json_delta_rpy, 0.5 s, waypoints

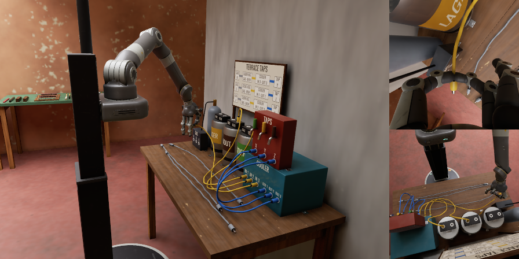R 615 423 191, 35 15 -92, -83 -41 -38, 0, tips 0 -12 159, 30 94 176, 0 9 159, -30 94 176. Base. Camera -150 -1258 696, 40 87 -28, 91 -41 2

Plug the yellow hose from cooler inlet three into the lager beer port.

{"arm": {"position": {"x": 31.0, "y": -41.4, "z": 41.8}, "rotation": {"roll": -5.1, "pitch": -15.0, "yaw": 2.6}, "thumb": {"thumb_x": 0.0, "thumb_y": 14.2, "thumb_z": -9.7}, "index": {"index_x": 0.0, "index_y": -3.0, "index_z": 2.0}, "middle": {"middle_x": 0.0, "middle_y": -20.1, "middle_z": -12.0}, "ring": {"ring_x": 0.0, "ring_y": -3.0, "ring_z": 1.0}}, "base": {"forward": -0.1, "left": 0.0, "turn_left": 0.0}}
